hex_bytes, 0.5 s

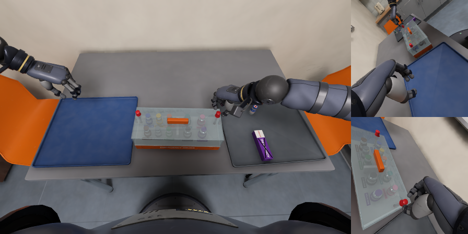R 166 508 350, 0 100 0, -63 0 78, 12, tips 15 28 124, 15 66 126, 7 43 70, -10 40 65, -22 40 58. L -390 463 385, 0 100 0, -100 0 -8, 26, tips 15 -26 124, 24 -67 126, 7 -67 125, -10 -40 66, -21 -39 59. Base. Head -1 58. Camera 1376, 0 85 53, 100 0 0

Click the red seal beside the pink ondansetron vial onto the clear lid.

8007F67EB800800800F5080B8437FF8117B78018087FD8228007FD8178097F381A800800800800800800B88800800800800800800800800800800800800800800800800800800800800
